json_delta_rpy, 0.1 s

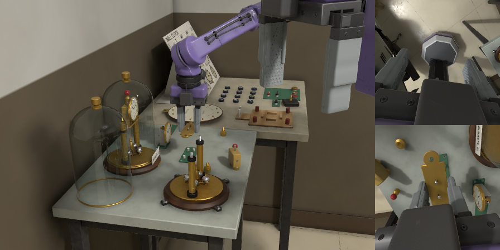R 351 -522 101, 1 0 -100, 78 -63 1, 33. L 531 125 414, 0 0 -100, 0 -100 0, 94. Base. Camera 836 473 551, -40 -84 -37, -90 44 -2

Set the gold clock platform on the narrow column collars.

{"right": {"position": {"x": 7.1, "y": 18.9, "z": 9.6}, "grip": 0.25}}
